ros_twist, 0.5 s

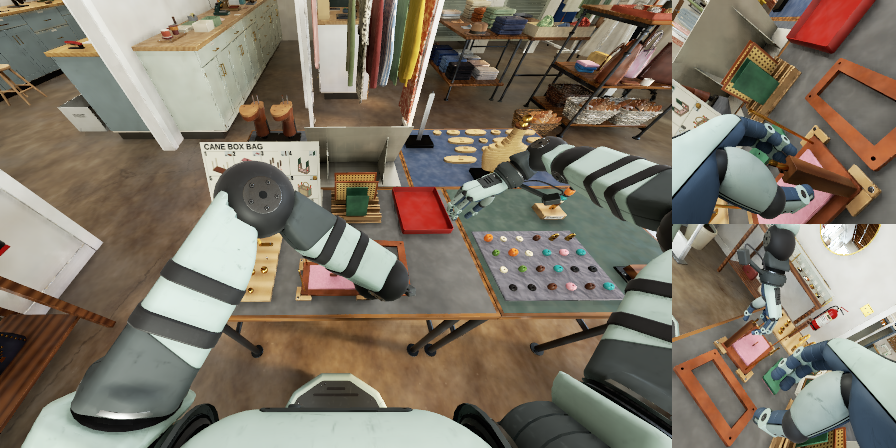R 515 -324 248, -3 17 -99, -14 98 17, 30, tips 13 18 104, 20 61 105, 5 61 106, -8 33 55. L 417 -84 112, 1 0 -100, -100 1 -1, 30, tips 12 -18 104, 20 -60 105, 5 -61 105, -8 -34 55. Base. Head 0 50. Camera 132 -3 678, 64 0 -77, 0 -100 0

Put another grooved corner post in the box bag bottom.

right_twist: {linear: {x: -0.001, y: 0.000, z: 0.001}, angular: {x: 0.00, y: 0.00, z: 0.00}}
right_gripper: {position: 0.029}
right_thumb: {thumb_x: 0.000, thumb_y: 0.000, thumb_z: 0.000}
right_index: {index_x: 0.000, index_y: 0.000, index_z: 0.000}
right_middle: {middle_x: 0.000, middle_y: 0.000, middle_z: 0.000}
right_ring: {ring_x: 0.000, ring_y: 0.000, ring_z: 0.000}
left_twist: {linear: {x: 0.041, y: 0.140, z: 0.122}, angular: {x: 0.00, y: 0.00, z: 0.02}}
left_gripper: {position: 0.034}
left_thumb: {thumb_x: 0.002, thumb_y: 0.004, thumb_z: 0.000}
left_index: {index_x: 0.000, index_y: -0.003, index_z: 0.000}
left_middle: {middle_x: 0.000, middle_y: -0.005, middle_z: 0.000}
left_ring: {ring_x: 0.000, ring_y: 0.000, ring_z: 0.000}
cmd_vel: {linear: {x: 0.000, y: 0.000}, angular: {z: 0.000}}
head: {pan: 0.00, tilt: 0.00}
